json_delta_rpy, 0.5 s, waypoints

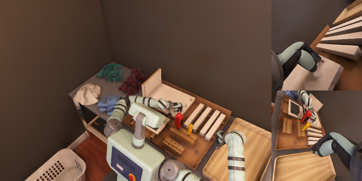R 401 -344 300, 0 0 -100, 70 71 0, 0, tips 10 35 104, 17 41 105, 4 42 105. L 628 33 95, 26 -21 -94, -87 38 -32, 0, tips 18 -37 67, 14 -42 105, 5 -37 62. Base. Camera -336 -497 1373, 50 52 -69, 65 -75 -9

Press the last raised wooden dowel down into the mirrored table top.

{"right": {"position": {"x": 11.5, "y": 16.8, "z": 5.7}, "rotation": {"roll": -2.1, "pitch": -1.4, "yaw": 4.4}, "grip": 0.18, "thumb": {"thumb_x": -1.0, "thumb_y": -13.6, "thumb_z": 1.0}, "index": {"index_x": 0.5, "index_y": 14.7, "index_z": 1.5}, "middle": {"middle_x": 0.0, "middle_y": 13.6, "middle_z": 1.0}}, "left": {"position": {"x": 1.0, "y": -0.1, "z": -4.1}, "rotation": {"roll": 0.4, "pitch": 0.6, "yaw": 0.0}, "thumb": {"thumb_x": 0.0, "thumb_y": -0.1, "thumb_z": 0.1}, "index": {"index_x": 0.0, "index_y": 3.0, "index_z": -1.1}, "middle": {"middle_x": -0.1, "middle_y": 0.3, "middle_z": 0.0}}, "base": {"forward": 0.0, "left": -0.2, "turn_left": 0.0}}
